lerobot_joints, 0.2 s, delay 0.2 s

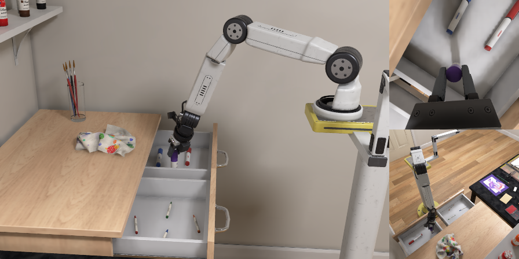R joints 22 73 86 -112 15 137, 601 -241 753, 32 -38 -87, -76 -65 0, 25. Camera 459 1275 1490, 4 -92 -39, -100 -6 2
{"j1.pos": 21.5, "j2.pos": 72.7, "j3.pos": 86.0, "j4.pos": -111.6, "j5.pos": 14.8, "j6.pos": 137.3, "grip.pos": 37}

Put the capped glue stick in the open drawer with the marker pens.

{"j1.pos": 21.5, "j2.pos": 73.6, "j3.pos": 85.2, "j4.pos": -112.2, "j5.pos": 14.8, "j6.pos": 137.9, "grip.pos": 0}
